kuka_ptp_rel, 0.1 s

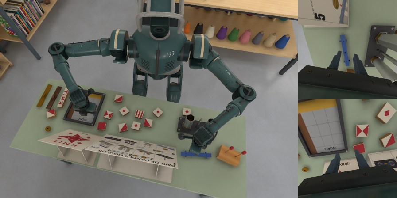R joints 95 81 -98 118 -91 86 -140, 371 -364 893, 0 1 -100, 5 100 1, 46. L joints 84 43 -83 91 85 -93 117, 507 223 898, 0 0 -100, -94 34 0, 38. Torso joints 341. Base. Camera 763 22 1890, -46 -5 -88, -9 100 -1

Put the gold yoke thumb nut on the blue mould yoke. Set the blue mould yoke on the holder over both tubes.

R: PTP_REL {A1 -0.33, A2 1.01, A3 0.39, A4 -2.97, A5 -0.31, A6 0.24, A7 1.42}
L: PTP_REL {A1 -1.48, A2 0.41, A3 -0.45, A4 -2.07, A5 -0.77, A6 1.73, A7 3.95}
